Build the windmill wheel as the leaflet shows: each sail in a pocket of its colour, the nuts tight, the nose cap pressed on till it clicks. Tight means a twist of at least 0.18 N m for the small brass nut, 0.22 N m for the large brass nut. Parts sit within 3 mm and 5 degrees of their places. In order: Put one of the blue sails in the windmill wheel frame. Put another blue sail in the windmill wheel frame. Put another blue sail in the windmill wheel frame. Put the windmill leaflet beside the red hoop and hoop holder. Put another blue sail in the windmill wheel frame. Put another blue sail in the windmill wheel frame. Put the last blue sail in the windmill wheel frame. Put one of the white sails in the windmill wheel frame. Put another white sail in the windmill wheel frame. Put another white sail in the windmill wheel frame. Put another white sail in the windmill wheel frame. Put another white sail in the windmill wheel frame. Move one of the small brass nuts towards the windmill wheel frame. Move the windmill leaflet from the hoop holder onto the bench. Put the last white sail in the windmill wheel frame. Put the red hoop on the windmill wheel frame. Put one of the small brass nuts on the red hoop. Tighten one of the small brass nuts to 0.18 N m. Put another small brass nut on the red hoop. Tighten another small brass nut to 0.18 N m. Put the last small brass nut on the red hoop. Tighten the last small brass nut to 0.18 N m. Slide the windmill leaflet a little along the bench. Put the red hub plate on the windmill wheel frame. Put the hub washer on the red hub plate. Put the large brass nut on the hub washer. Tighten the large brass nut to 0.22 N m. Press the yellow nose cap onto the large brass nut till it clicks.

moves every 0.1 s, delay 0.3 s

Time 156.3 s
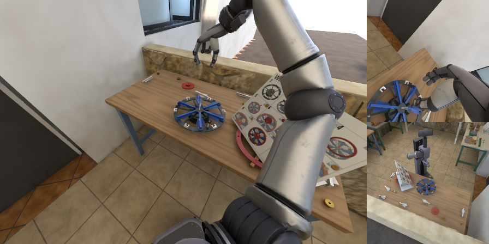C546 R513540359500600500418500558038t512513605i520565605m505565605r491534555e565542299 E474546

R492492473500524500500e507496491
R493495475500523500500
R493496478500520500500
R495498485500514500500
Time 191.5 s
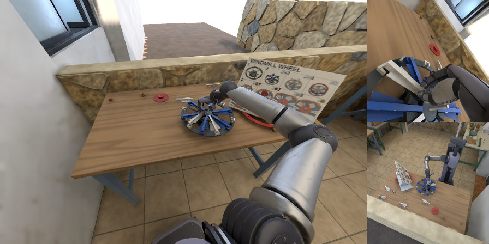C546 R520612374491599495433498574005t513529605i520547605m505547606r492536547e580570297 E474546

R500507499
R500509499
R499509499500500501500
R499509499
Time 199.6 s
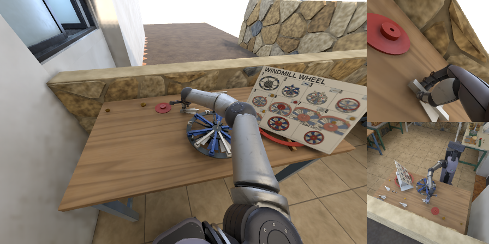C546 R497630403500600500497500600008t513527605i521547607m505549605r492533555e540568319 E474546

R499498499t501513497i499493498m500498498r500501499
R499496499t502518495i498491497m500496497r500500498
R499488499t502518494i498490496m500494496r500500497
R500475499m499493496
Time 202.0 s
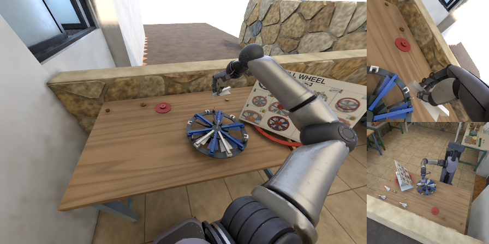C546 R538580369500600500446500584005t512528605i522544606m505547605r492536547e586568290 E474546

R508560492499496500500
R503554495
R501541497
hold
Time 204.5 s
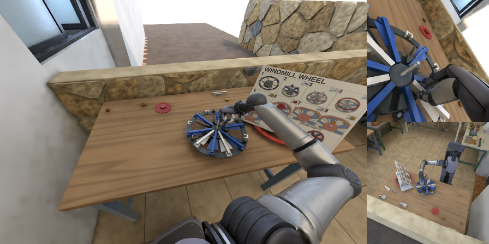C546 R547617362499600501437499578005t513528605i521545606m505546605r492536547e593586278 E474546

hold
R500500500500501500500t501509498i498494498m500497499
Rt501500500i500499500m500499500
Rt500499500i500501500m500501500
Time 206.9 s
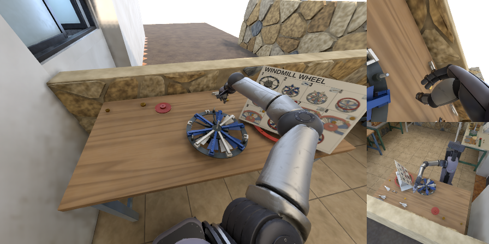C546 R555612403526596504481501598017t513524605i520554605m506554605r492534555e568563307 E474546

hold
hold
hold
B502498500
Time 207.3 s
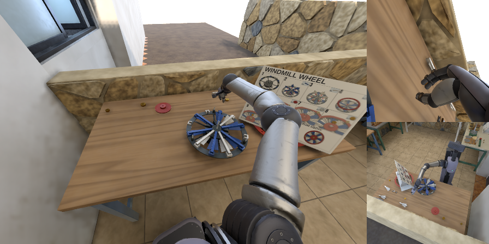C546 R556614407529596504486501599017t513524605i520554605m506554605r492534555e563564310 E474546

B510491500
B520481501
B531471501
B539464501
B545459501
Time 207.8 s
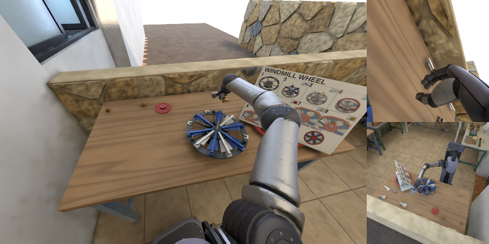C546 R556614408529596504486500599017t513524605i520554605m506554605r492534555e564564314 E474546

B547457502
B546458502
B542461501
B535467501
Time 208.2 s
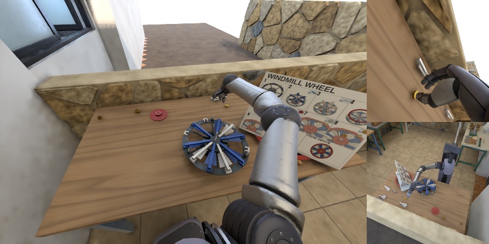C546 R556615407529596504486500599017t513524605i520554605m506554605r492534555e563564310 E474546

B526476501
B516486501
hold
hold
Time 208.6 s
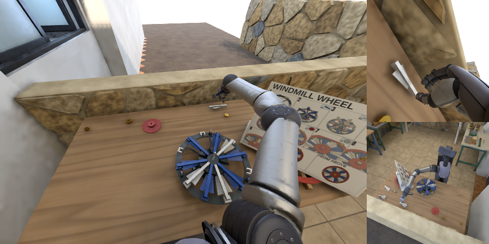C546 R556615407529596503486501599017t513524605i520554605m506554605r492534555e563563310 E474546

hold
hold
hold
hold
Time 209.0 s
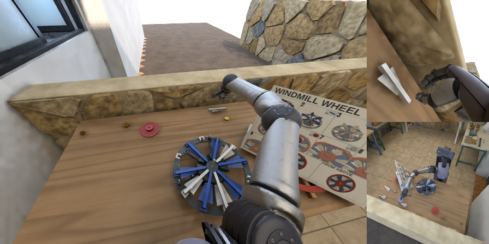C546 R556614407529596504486500599017t513524605i520554605m506554605r492534555e563564310 E474546

hold
R502509497t500498499i500502500m500502500
R505519497t500489499i500510500m500511500
R506520497t500490500i500510500
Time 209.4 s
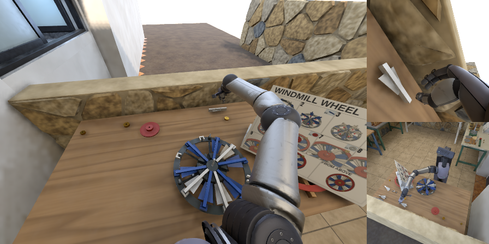C546 R556615407529596504486500599017t513524605i520554605m506554605r492534555e563564310 E474546

hold
hold
hold
hold
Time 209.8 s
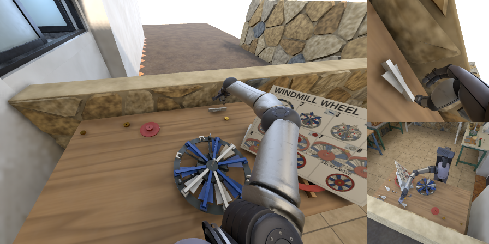C546 R557620407529596504486500599034t513516604i520563605m506563605r492534555e564565310 E474546

hold
R500510499t500506500i500495500m500495500
R502522499500501500500
R504529499t500506500
R505528500t500505500i500496500m500495500
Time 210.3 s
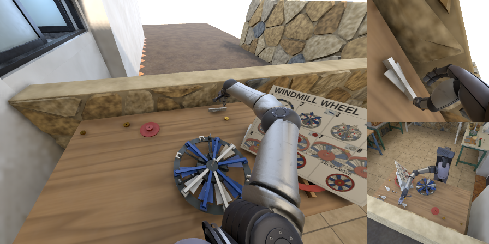C546 R558621407529596504486500599036t513515605i520563605m506564605r492534555e564566310 E474546

R503518500t500505500i500496500m500495500
R501509499501500500500t500504500i500496500m500495500
R500502499t500504500i500496500m500495500
Rt500505500i500496500m500495500
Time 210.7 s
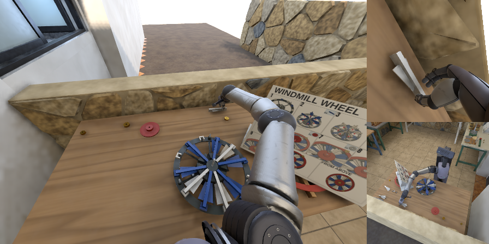C546 R559630407529596503487501599022t513522605i520558605m506557605r492534555e563569311 E474546

Ri500496500m500495500
Rt500505500i500495500m500495500
Rt500505500i500495500m500495500
Rt500503500i500495500m500495500
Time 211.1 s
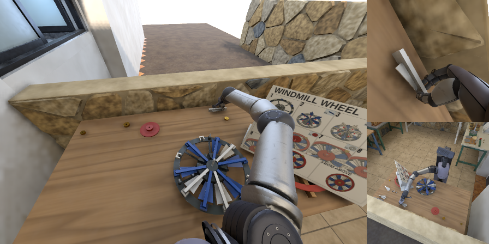C546 R559631407529596504487500599012t513528605i520553605m506551605r492534555e563569311 E474546

Rt499500500i500495500m499500500
Rt500507497i499498499m499497498
Rt501513495i499497498m499495497r500500498
Rt502518494i498495498m500493497
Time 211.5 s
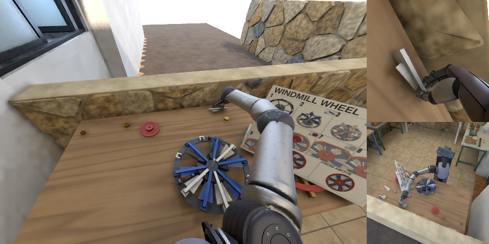C546 R559631407529596504487500599007t513528605i521548606m506548606r492534555e563569311 E474546

R500499498t502516495i499494498r500500497
Rt501514495
Ri499493497m499492496r500500498
Rr500500498
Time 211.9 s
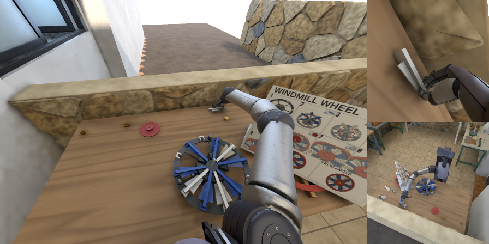C546 R559631407529596504487500599005t513531604i520549606m505549605r492534554e563569311 E474546

hold
Rr500500498
hold
Rm500493497r500501498
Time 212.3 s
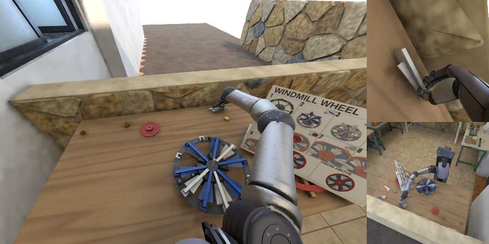C546 R559631407529596504487500599005t513531604i520549605m505548605r492534551e563569311 E474546

hold
R499498499
R499496499r500501498
R499488498
R498475498
R496461496500502500500
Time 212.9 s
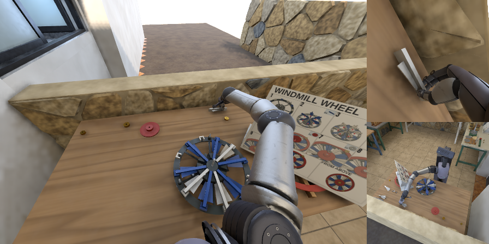C546 R559631407529596504487500599005t513531604i520549605m506548605r492535548e563569311 E474546

R492449493500504500500e506483493
R485443487500507500500
R477442481500511500500
R469446474500516500500
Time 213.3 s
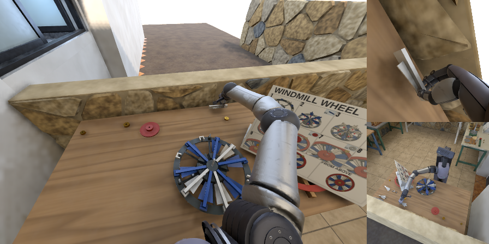C546 R558620406529596504488500599005t513531604i520549605m506548605r492536547e565565309 E474546

R462453468500520500500
R457461464500522500500e493477496
R455470462499523499500
R453478462499524499500
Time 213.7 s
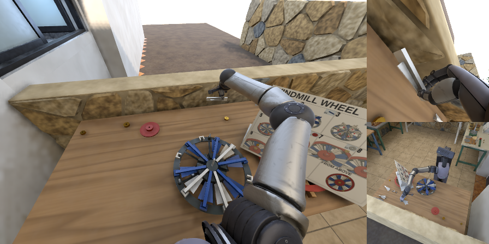C546 R549603399529596499504500600005t513531604i520549605m506548605r492536547e566557306 E474546

R452484461499525500500
R452489461500525500500
R452493461500525500500e472485506
R453496461500524500500e469488508
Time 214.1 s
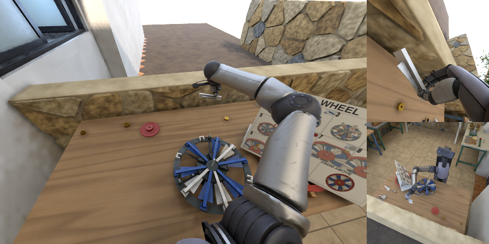C546 R537595388528596492526500596005t513531604i520549605m506548605r492536547e563551306 E474546

R453498461499524500500e467490508
R452499461499524500500e463486505
R452499460499524500500e456480501
R453499460500524500500e451474495
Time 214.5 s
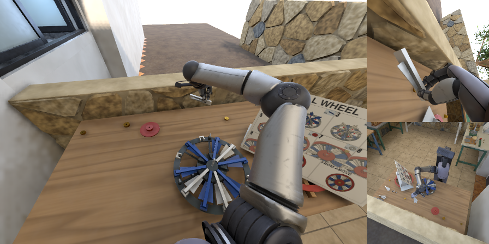C546 R520593374524596485555500584005t513531604i520549605m506548605r492536547e551545308 E474546

R454498461500524500500e447473490
R456498463500523500500e447476487
R459498465500522500500e450480486
R468499473500517500500e461486488
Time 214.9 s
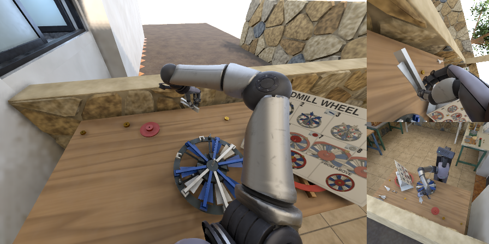C546 R504593361519596478575500566005t513531604i520549605m506548605r492536547e536537307 E474546

R481499483
hold
R498499497
hold
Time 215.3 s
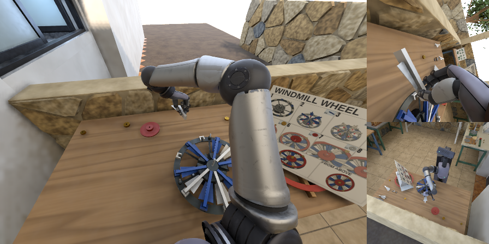C546 R493593351514596475587500549005t513531604i520549605m506548605r492536547e523532303 E474546

R499499499
B499501499
B492504490
B479511473
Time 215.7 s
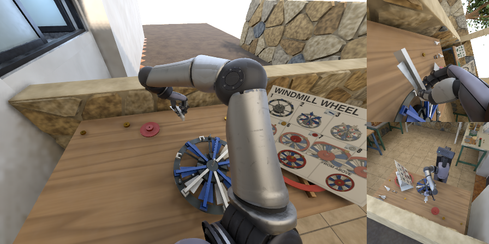C546 R492593351514596475588500548005t513531604i520549605m506548605r492536547e522532303 E474546

B466520455
B456526443
B452528438
B453527440
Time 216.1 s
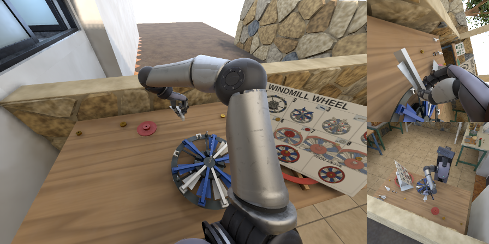C546 R492593350514596474588500548005t513531604i520549605m506548605r492536547e521531303 E474546

B461523449
B474516464
B488507483
hold
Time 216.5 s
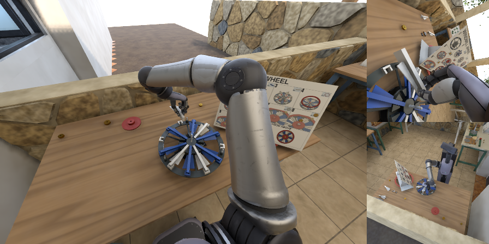C546 R492592351514596475588500548005t513531604i520549605m506548605r492536547e522532304 E474546

hold
hold
hold
hold
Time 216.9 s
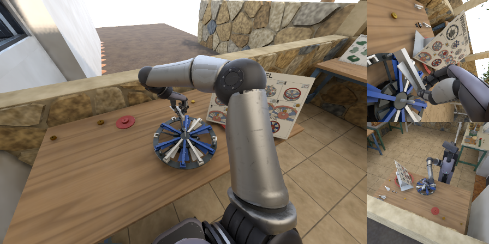C546 R492593351514596474588500548005t513531604i520549605m506548605r492536547e522532303 E474546

hold
hold
R498511501
R497523503
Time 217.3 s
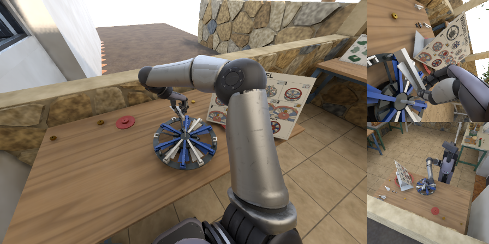C546 R492593351514596475588500548005t513531604i520549605m506548605r492536547e522532303 E474546

R497536503
R498540503
R499539501e496516511
R499534499
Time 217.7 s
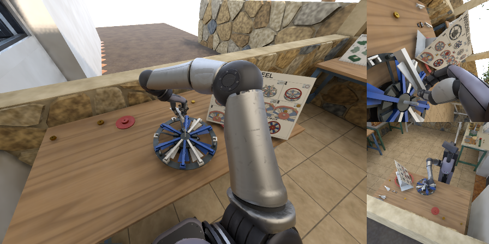C546 R492599352514596475588500548005t513531604i520549605m506548605r492536547e521534305 E474546

R499522499
hold
hold
hold
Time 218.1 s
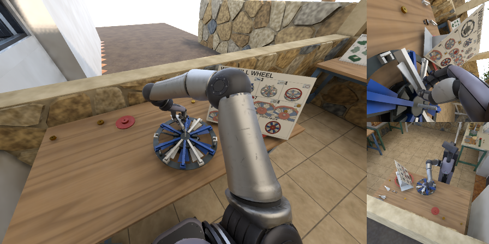C546 R491610352514596474588500548005t513531604i520549605m506548605r492536547e519538307 E474546

hold
R500505498500501500500
R500510498
R500513498
R499513498
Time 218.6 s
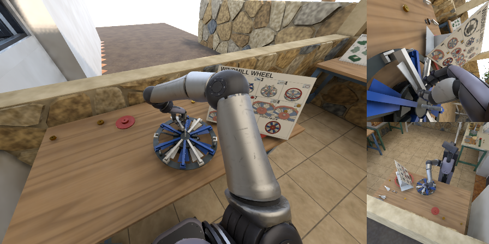C546 R491611352514596475588500548005t513531604i520549605m506548605r492536547e519539308 E474546

R499511498
R500510498
R500506499
hold
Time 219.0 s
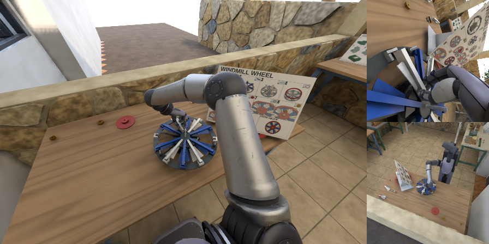C546 R491615352514596474588500547005t513531604i520549605m506548605r492536547e518540309 E474546

hold
R499501499500501500500t500510496i499495498m499494497
Rt500503499i500498499m500498499
Rt500499500i500501500m500501500
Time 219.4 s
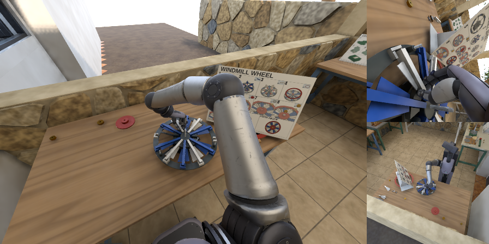C546 R492618352514596474588500547005t513531604i520549605m506548605r492536547e518541309 E474546

Rt500498500i500503500m500503500
R500501499t500498500i500504500m500504500
R500501499t500496500i500505500m500505500
hold
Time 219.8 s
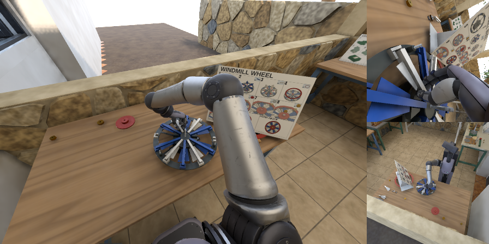C546 R491618352514596474589500547007t513529605i520549605m506549605r492536547e517541310 E474546

R500499499i500504501
R500489499t501496500
R500476499500499500500e507490495
R500461499t500499500i500499500r500500501e510485492
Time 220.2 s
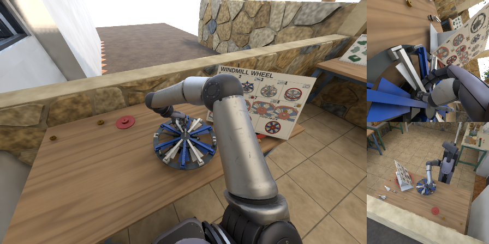C546 R491618352514596474589500547014t512526604i520554605m506553605r492536547e517542310 E474546

R500450498501498501500r500499504
R501440498501497501500
R501433497501496500500r500499505
R502429497501494500500r500499505
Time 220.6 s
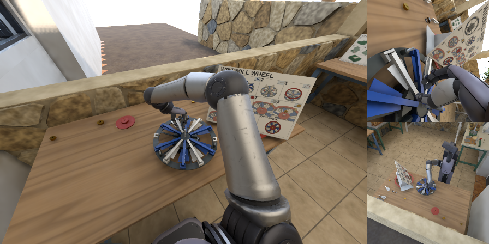C546 R491608352513596475588500547018t513524604i520555605m506554605r492535548e520538307 E474546

R502428497501492500500
R504428496502489501500
R505429495502486501500r500500501
R507431494503482502500
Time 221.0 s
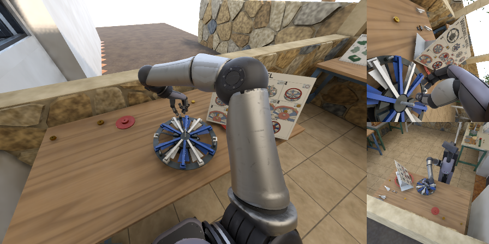C546 R492589352514596476586500552018t513524604i520554605m506554605r492534554e522531302 E474546

R508435494503479502500
R509443494503477503500
R509450494503477503500
R509458494503476503500e529492484
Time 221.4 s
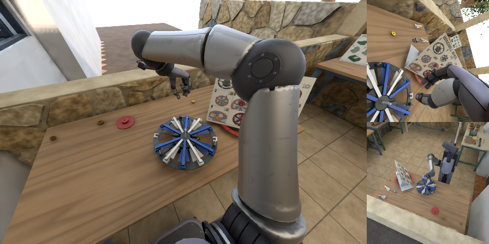C546 R494563350516597482574500568018t513524604i520554605m506554605r492534555e528521292 E474546

R509464494503476503500e532498490
R509470494502476504500e535501493
R509475494502476504500e534503493
R509478494502476504500e533504493
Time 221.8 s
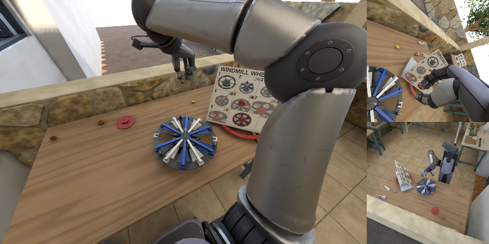C546 R497550349516598489556500583018t513524604i520554605m506554605r492534555e534518287 E474546

R509481494502476504500
R509484494501476505500e533510498
R509487494501476505500e534516504
R509489494501476505500e534523511
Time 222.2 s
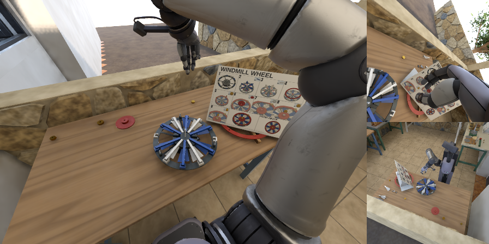C546 R500541348514599495531500595017t513524604i520554605m506554605r492534555e545518285 E474546

R510491494500476504500e531527515
R510493495500477504500e528529517
R510494495499477504500e525527514
R510495495499477505500e522524510
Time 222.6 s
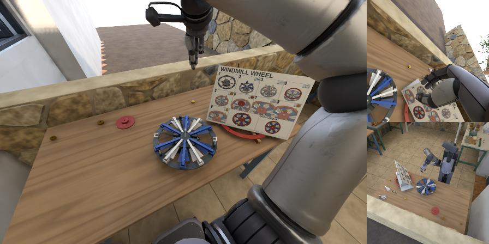C546 R504537346509600500500500600017t513524604i520554605m506554605r492534555e559525286 E474546

R509496495499476505500e519522508
R508497495499478504500e516521507
R507498496499480503500e513518506
R505499497499487502500
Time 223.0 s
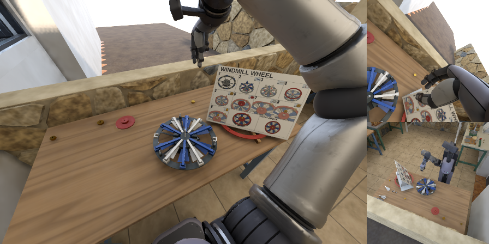C546 R507535345503600501474500596017t513524604i520554605m506554605r492534555e566533290 E474546

hold
hold
hold
hold
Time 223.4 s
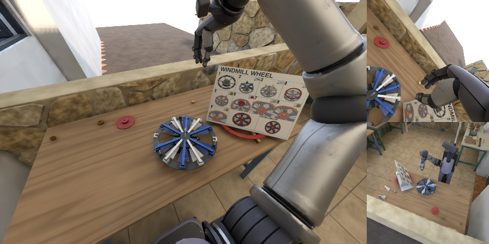C546 R509535344500600500457500590017t513524604i520554605m506554605r492534555e569538292 E474546

hold
hold
hold
R498500500
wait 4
B499498501
